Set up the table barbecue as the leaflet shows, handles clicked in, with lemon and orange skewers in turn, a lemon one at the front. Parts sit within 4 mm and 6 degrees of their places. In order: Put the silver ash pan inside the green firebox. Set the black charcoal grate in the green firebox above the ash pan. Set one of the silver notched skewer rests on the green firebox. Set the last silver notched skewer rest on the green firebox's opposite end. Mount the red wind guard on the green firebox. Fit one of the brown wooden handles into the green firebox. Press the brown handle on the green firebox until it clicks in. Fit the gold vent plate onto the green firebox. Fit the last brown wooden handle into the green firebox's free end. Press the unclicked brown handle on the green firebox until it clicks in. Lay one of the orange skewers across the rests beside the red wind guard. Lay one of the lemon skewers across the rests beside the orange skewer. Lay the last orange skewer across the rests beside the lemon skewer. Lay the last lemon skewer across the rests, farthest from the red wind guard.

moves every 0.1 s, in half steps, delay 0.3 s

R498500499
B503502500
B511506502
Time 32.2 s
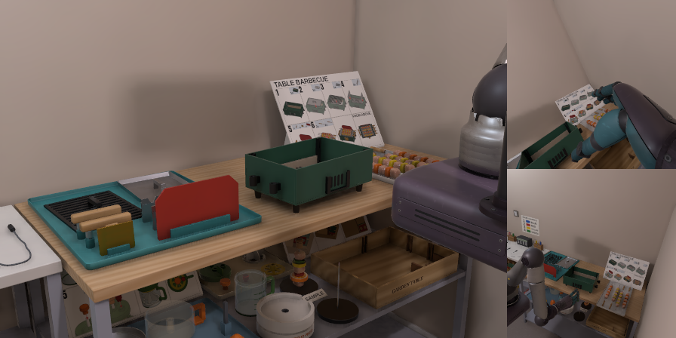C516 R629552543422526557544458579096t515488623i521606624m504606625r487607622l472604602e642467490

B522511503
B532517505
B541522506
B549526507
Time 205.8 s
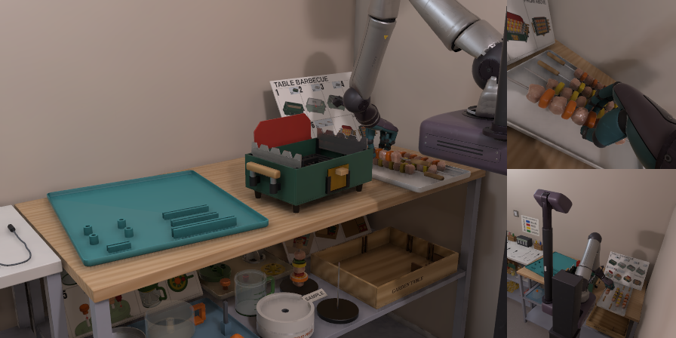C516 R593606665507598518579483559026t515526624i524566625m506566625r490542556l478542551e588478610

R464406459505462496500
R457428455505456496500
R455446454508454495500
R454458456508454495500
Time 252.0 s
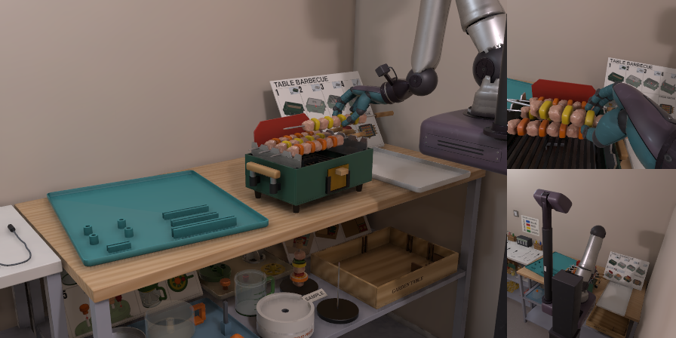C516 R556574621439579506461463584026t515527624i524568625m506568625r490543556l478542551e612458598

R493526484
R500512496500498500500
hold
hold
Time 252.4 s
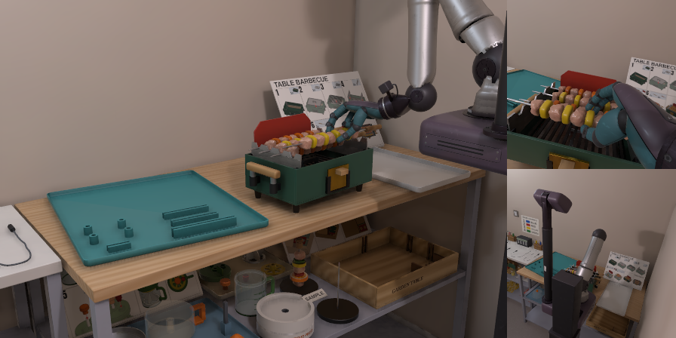C516 R551582610437578498450461577026t516527624i523568625m506568625r490543556l478542551e602468609

hold
R502500501497498501500
R501504503495494501500
R501514503
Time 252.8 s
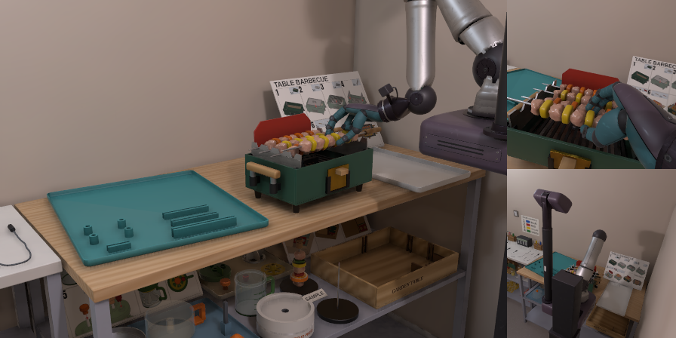C516 R552583610437578497449462577026t516527624i523568625m506567625r490543556l478542551e601470610

R502524504
R501528503
R502524501
R502514501t501518495i500492498
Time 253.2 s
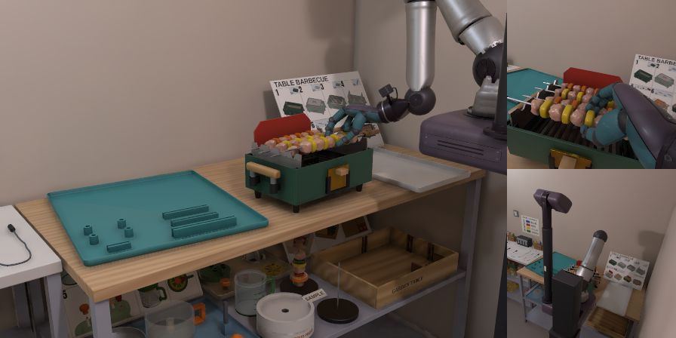C516 R551586611437578494447463576026t516527624i523568625m506567625r490543556l478542551e601472613

R503506499
hold
hold
R503498499500500500500
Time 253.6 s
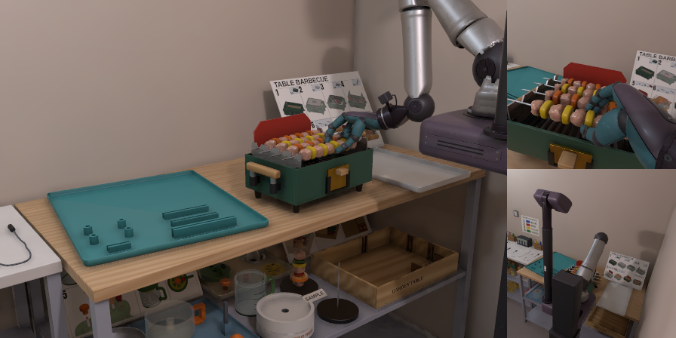C516 R551589611437578494447463576026t515527624i523568625m506567625r490543556l478542551e599476616

hold
hold
hold
Rt501516496i499494499m500493498
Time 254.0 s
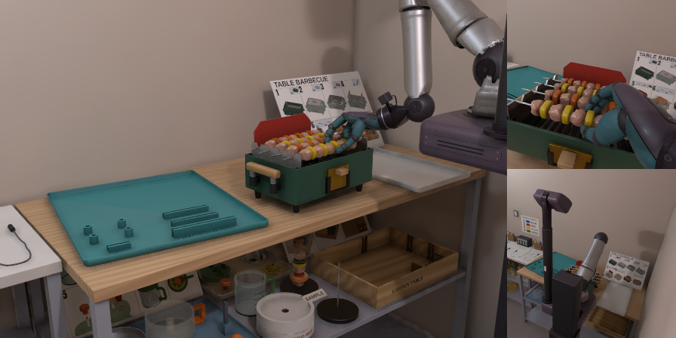C516 R551589611438578494447463576026t515527624i524568625m506567625r490543556l478542551e598476616

R503500499t500507498i500497499m500497499
Rt500499500i500501500m500501500
Rt500497500i500503500m500503500
Rt500496500i500504500m500504500
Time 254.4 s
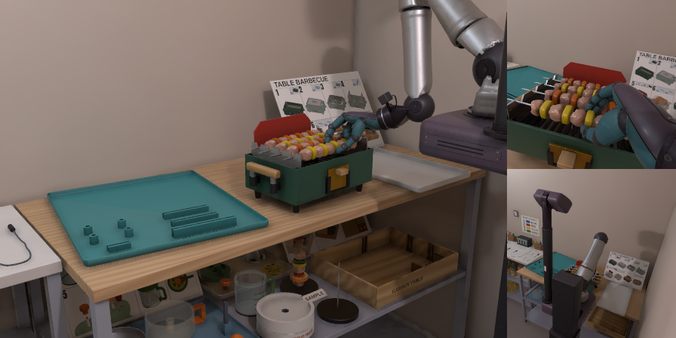C516 R551589611438578494447463576026t515527624i523568625m506568625r490543556l478542551e598476616

R500500500
Ri500501500
Ri500499500
Rm500503501
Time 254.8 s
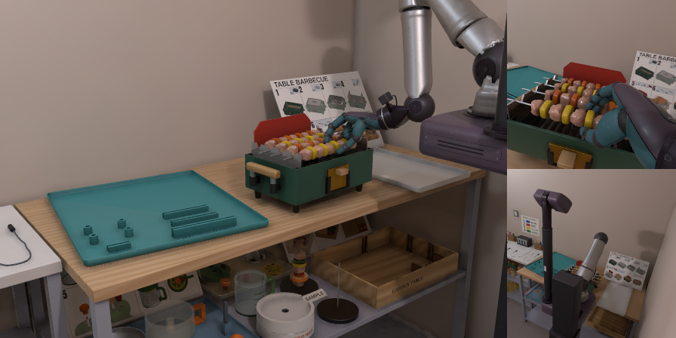C516 R551589611437578494447463576034t515522624i524572625m506570625r490543556l478542551e598476616

R503500499m500504501
R504500498
Rm499504501
Rm499504501
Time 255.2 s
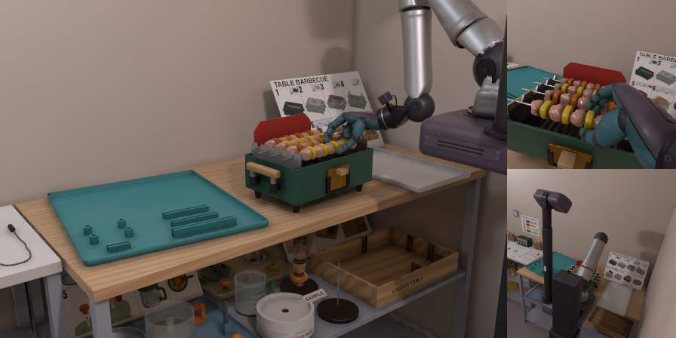C516 R551589611437578494447463576034t515522624i524571625m506570625r490543556l478542551e598476616

hold
hold
Rm500503500
R502498501
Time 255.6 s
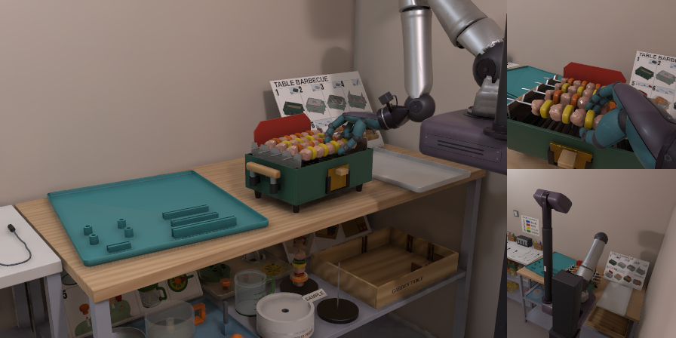C516 R551589610437578494447463576035t515522624i524571625m506572625r490543556l478542551e598476616

R502484501497500501500
R502462501t500495500i500505500m500507500r500499502l500499501
R506428506r500497503l500500503
R516406516m500502500r500498506l500499503
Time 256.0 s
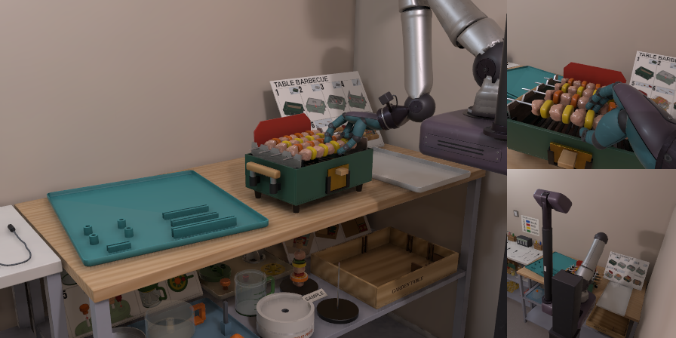C516 R551588611437578494447463576036t515522624i524571625m506574625r490543556l478542551e599476616

R538410546497500501500i500502500m500499500r500499504l501497504
R561430574493502500500m500498500l501498505
R586448587491502499500r500500502
R602456582491502499500r500500502
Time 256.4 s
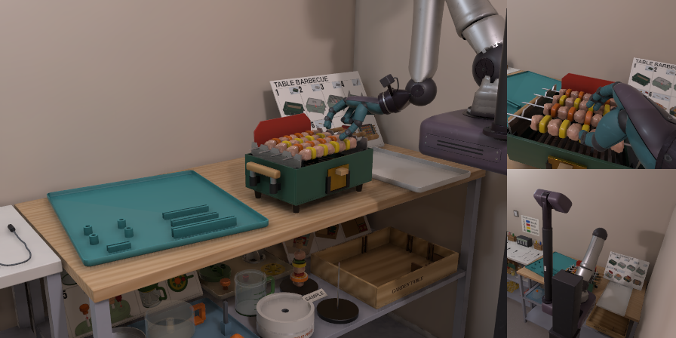C516 R553575614437577493447464577045t515517624i524576625m506578625r490540561l478540555e612460602

R615458569491502499500r500500502l500500502
R619458558491502499500r500500502
R618458548491502499500r500500502
R612462539493500500500
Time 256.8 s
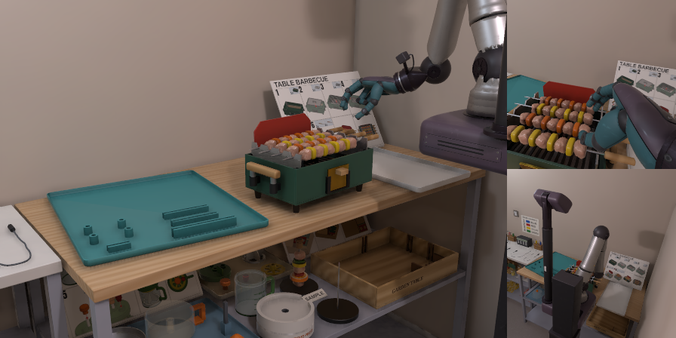C516 R567567627437577490448467579045t515517624i524577625m506577625r490540563l479539559e625454595

R587470529493500500500r500500501
R560480517
R530488509
hold
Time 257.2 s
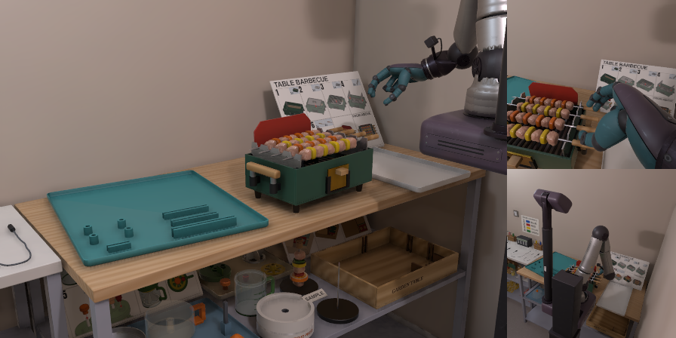C516 R587560635437576487449471581045t515517624i524577625m506577625r490540565l479539560e634450587

hold
hold
hold
hold
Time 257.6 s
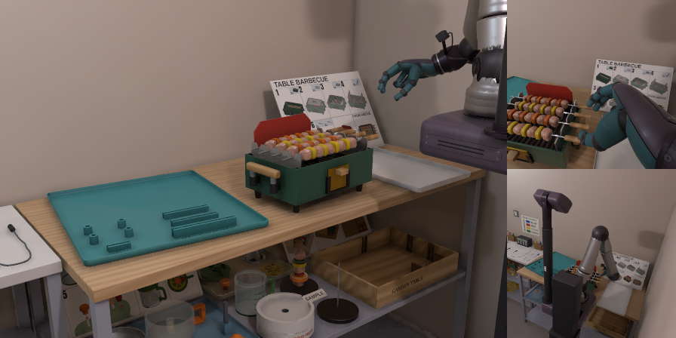C516 R593558637437576486449473582045t515517624i524577625m506577625r490540566l479539560e636450586

hold
hold
hold
hold
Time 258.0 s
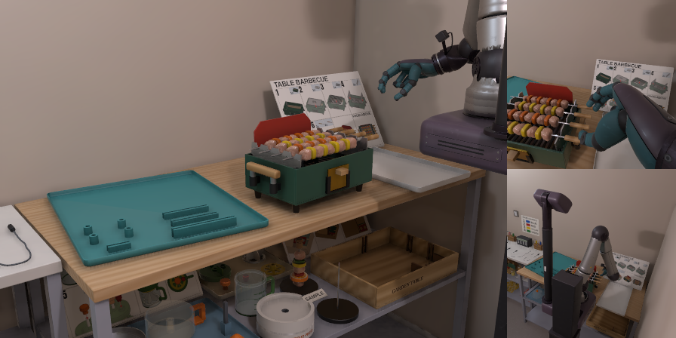C516 R593558637437576486449473582045t515517624i524577625m506577625r490540566l479539560e636450586

hold
hold
hold
hold
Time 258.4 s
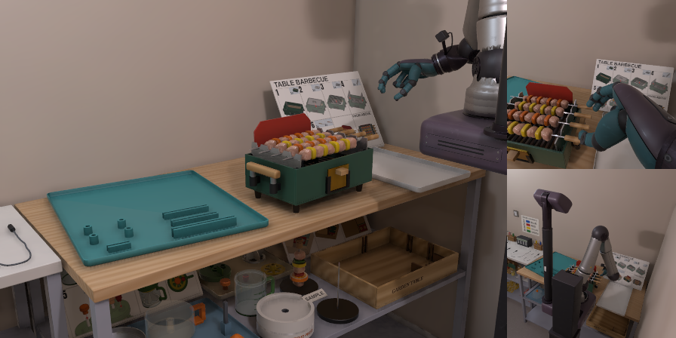C516 R593558637437576486449473582045t515517624i524577625m506577625r490540566l479539560e636450586

done
